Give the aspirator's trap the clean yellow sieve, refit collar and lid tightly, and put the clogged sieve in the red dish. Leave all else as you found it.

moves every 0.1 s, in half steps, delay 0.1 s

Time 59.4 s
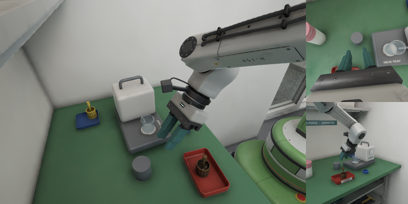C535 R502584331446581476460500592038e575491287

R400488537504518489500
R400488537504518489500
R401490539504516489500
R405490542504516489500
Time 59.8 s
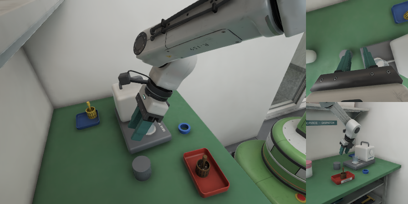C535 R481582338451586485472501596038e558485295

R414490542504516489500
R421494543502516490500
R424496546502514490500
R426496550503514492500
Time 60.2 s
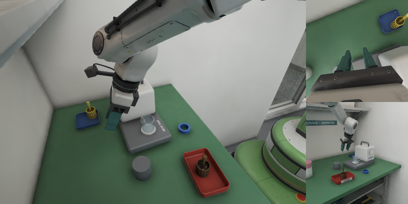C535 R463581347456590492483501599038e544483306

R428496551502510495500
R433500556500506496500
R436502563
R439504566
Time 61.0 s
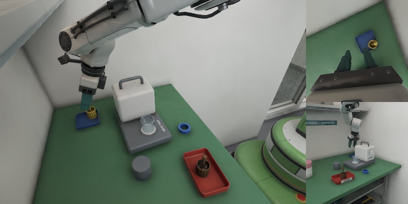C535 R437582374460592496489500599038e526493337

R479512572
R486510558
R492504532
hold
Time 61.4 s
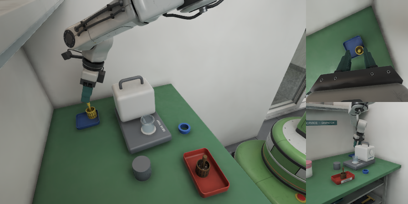C535 R433584388460591495489500599038e522496353

R500500500
hold
hold
R499508498
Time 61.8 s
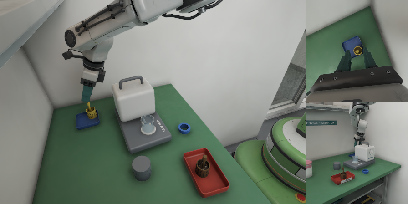C535 R432585388459591495489500599038e522496355

R497524499
R494534501
R491536500
R489532500
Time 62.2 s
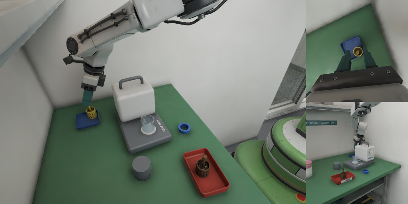C535 R431590388460591495489500599038e522500358

R491530500500500500462
R494520501
R499510498
R499502498
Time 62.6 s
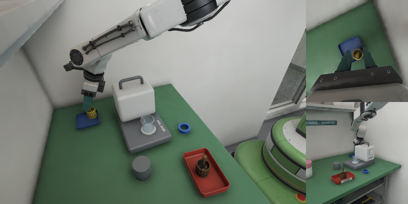C535 R430595388460591495489500599032e524505366

R500500500
hold
hold
hold
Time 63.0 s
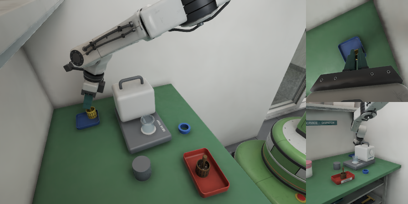C535 R430595388460591495489500599010e524506366

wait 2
R501478497
R501460488
R503466457
R508488429
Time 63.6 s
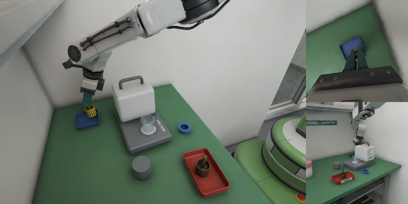C535 R430591387459591495489500599010e523503361

R513498409e513490420
R518496407e515488419
R525492408e523486413
R531488410e529486411
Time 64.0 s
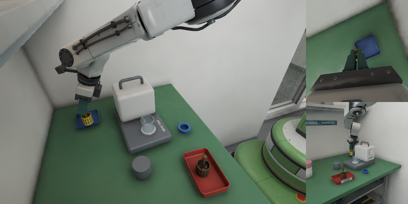C535 R432590370460591495489500599010e525500346

R539484415e534480409
R550480424e537474410
R560472432e541468410
R569470444500500496500e547464414
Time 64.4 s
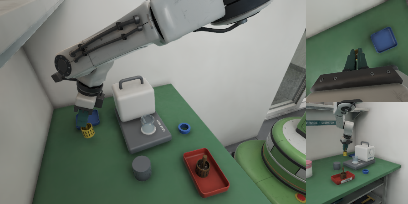C535 R440587353459591495489500599010e532496326

R578466459500500491500e547458423
R585464474503500488500e545458432
R587464490503500486500e538458446
R587464504502500484500e532458458
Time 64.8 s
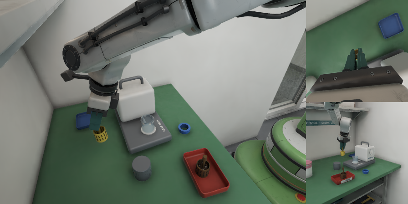C535 R456580343463593496489500599010e542488310

R585466520502502484500e524464470
R583470529502502484500e520466476
R579476542503500486500e510470487
R573482553503500486500
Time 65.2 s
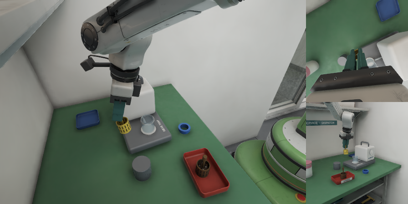C535 R474573346473596497490500599010e548479302

R560492557501500487500
R541504554501500488500
R522506534
hold
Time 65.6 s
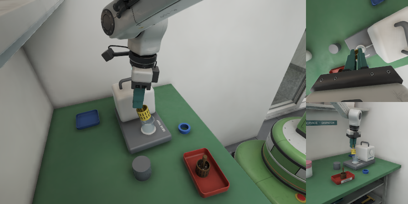C535 R486571356482598498490500599010e547477302

hold
hold
hold
R501508502
R501516502
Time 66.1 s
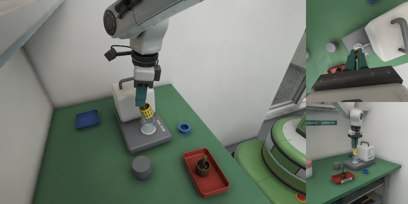C535 R487572358483598499490500599010e546477303

R501516502
R498510501
R496506500
R493504499
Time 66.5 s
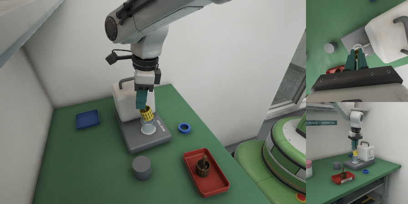C535 R487575358483598499490500599010e546480304

R496504500498500501500
R498504501498500505500
R504506500499500512500
R506504499498500516500e510492489
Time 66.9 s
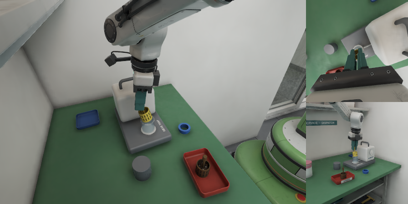C535 R487576358481598498490500599010e546480304

R509506500498500520500
R512504501496500521500
R512504501498500520500
R510504502499500518500
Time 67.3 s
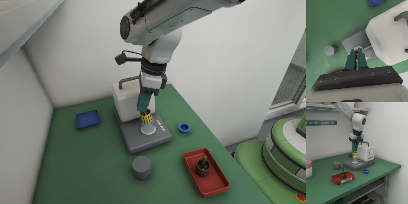C535 R488577358468595496490500599010e548480302

R507504501499500512500
hold
hold
hold
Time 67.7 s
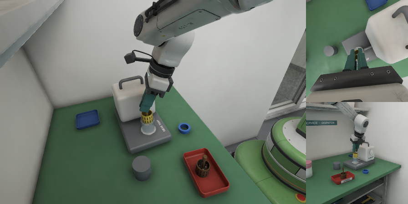C535 R490578358460591495490500599010e550481300

R500514500
R500530500
R500538500501500502500
R501536502
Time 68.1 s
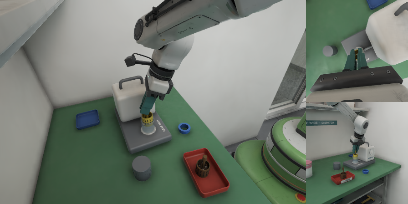C535 R490581358460592495490501599010e550483301

R500526500
R500516500
R502508499
hold
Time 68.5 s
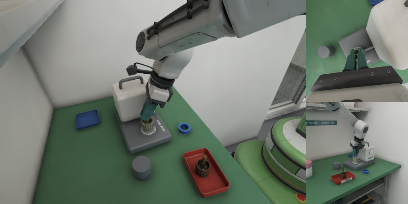C535 R490587358459591496490500599010e550488302

hold
R502502499
R500500500499500498520
hold
hold
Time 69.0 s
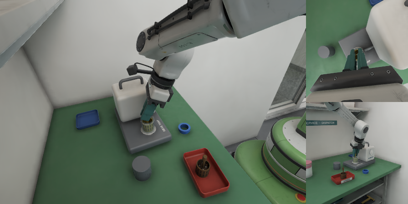C535 R490587358459591495490500599010e550488302

hold
hold
hold
R502494499
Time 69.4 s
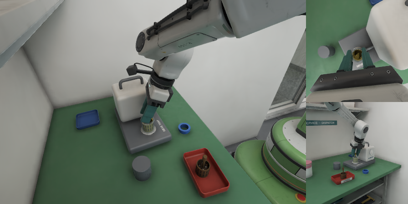C535 R490587358459591495490500599030e550488302

R502478499
R503460501502498499533
R512452503505494496500
R524456505507486490500
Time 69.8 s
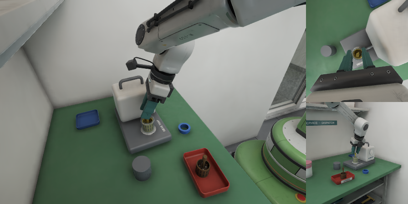C535 R490581359460592496489500599030e550485301

R544478507510480487500
R559500511511474484500
R567516512511472484500
R567524512510470483500e515526494
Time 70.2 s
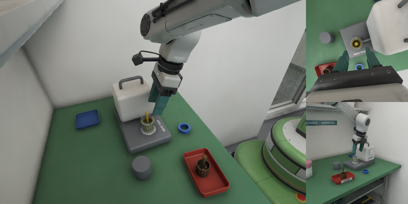C535 R500578360469595497473495596056e553483298

R564530511510470483500e514530496
R560534513510470483500
R559540511507470482500
R554544509507470482500
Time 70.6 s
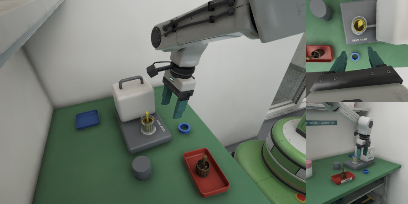C535 R513584363482598498452493588063e556489297

R547550508505472482500
R540554507504472483500
R531554506504472483500
R519548503503476486500
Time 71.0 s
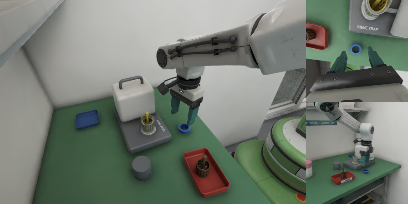C535 R523595364495600499434497575063e559499298

R509530500500486491500
hold
R501500502
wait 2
R500514500
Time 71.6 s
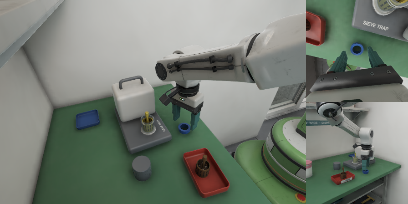C535 R524601365500600500428501569063e560505300

R500528500
R500532500
R500526500501500502468
R500516500
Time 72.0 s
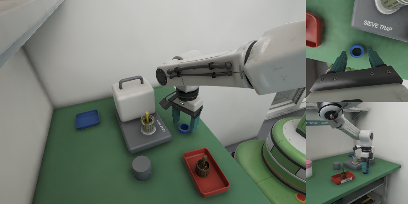C535 R524605365500600500428501569063e560508301

R500506500
hold
hold
hold
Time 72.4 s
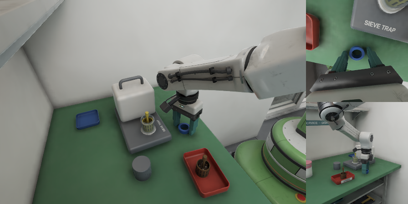C535 R524607364500600500428500569054e561509302

hold
hold
hold
R498472501500490500500
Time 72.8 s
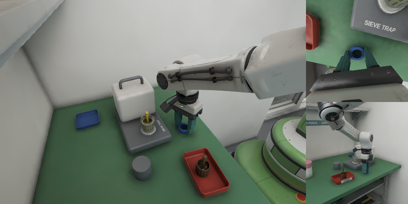C535 R524607364500600500428500569043e561509302

R496446500500478500500
R488430497502468499500
R481430495502464499500
R472432495500462500500e494472492
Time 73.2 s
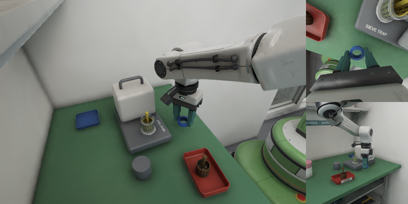C535 R522595364500600501415499553043e562505298

R465436494499462498500
R455442491499462498500
R446448491500462500500
R441456489500462500500
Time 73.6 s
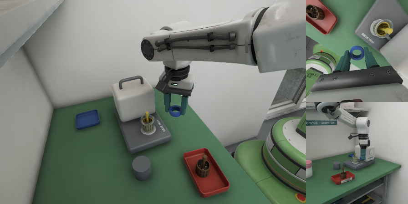C535 R514584363500600500405500531043e560501298

R436464489500460500500
R433472488500460500500
R432482488498462501500
R438498488498466501500e472498521
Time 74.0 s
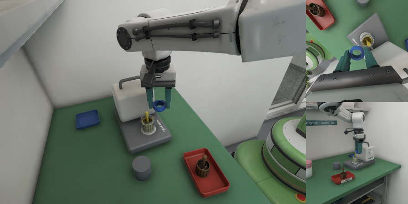C535 R501576360501600500400500503043e556499300

R448510492501470502500
R470510496501482502500
hold
R500500500
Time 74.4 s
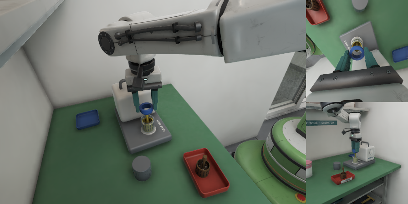C535 R492578359500600500401500486043e552500304

hold
hold
R500512500
R500526500
R503534501
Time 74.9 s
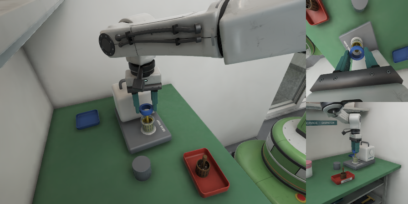C535 R492579359500600500401500486043e552500305

R503532501
R500524500
R500514500500498500500
R497508499500490500500
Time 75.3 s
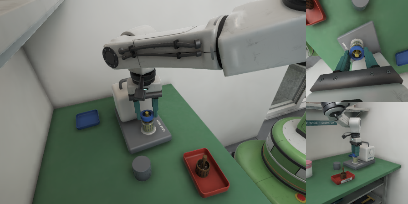C535 R492586359500600500401500486043e552504306

R496504500500482500500
R499502498498476501500
R500500496498476501500
R503500497500476500500
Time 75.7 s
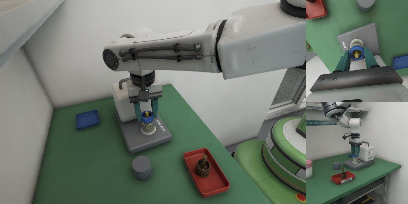C535 R492586359500600500404500473043e552506307

R504500500500476500500e504500498
R505502502500474500500
R504502505500476500500
R500502504499476498500
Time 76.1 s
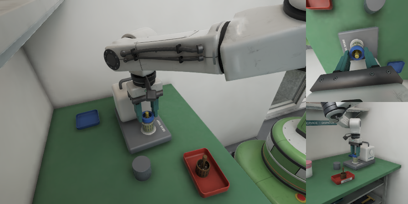C535 R492586359499600500410499456043e553506306

R497502503499474498500
R499504503502470499500
R500508500501466502500
R501510497500462500500
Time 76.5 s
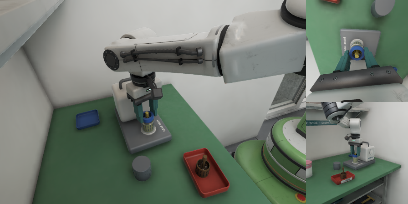C535 R492587359500600500420500439043e553508307

R502512499500464500500e503510503
R502512499500476500500
hold
hold
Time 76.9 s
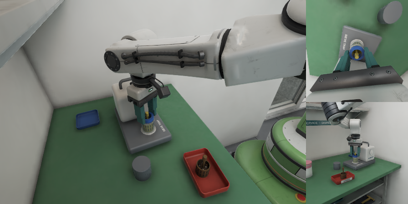C535 R492587359500600500435500424043e554509308

hold
R501504502500500500510
R500500500500500500509
R500494500
R500488500
R500482500
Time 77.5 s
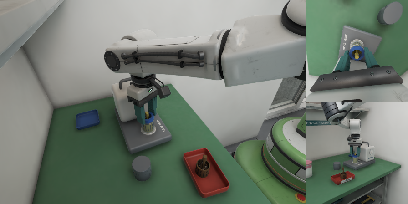C535 R492587359500600500435499424048e554510307

R501484502
R500490500
hold
R502498499
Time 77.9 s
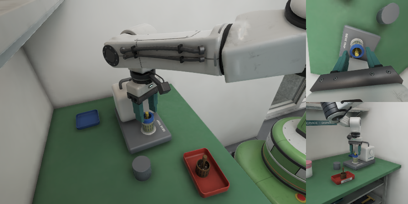C535 R492584359500600500435500424052e554508307

R503498501500500500476
hold
R500500500
hold
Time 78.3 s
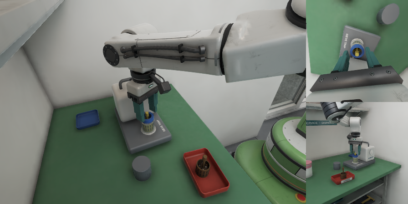C535 R492584359500600500435500424041e554508307

hold
hold
R500500500
R500504500
R500510500
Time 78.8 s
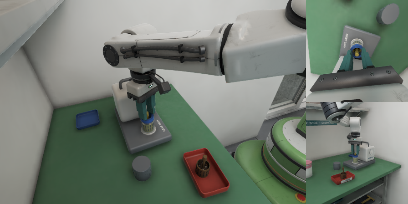C535 R492584359500600500435500424028e554508307

R500514500
R500516500
R500522500
R500528500
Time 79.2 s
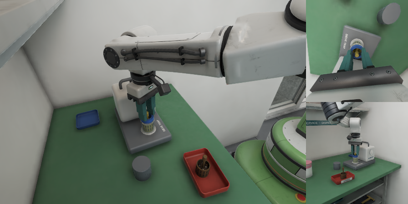C535 R492586359500600500435500424028e554509307

R500534500
R500540500
hold
R500542500
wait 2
R500520500
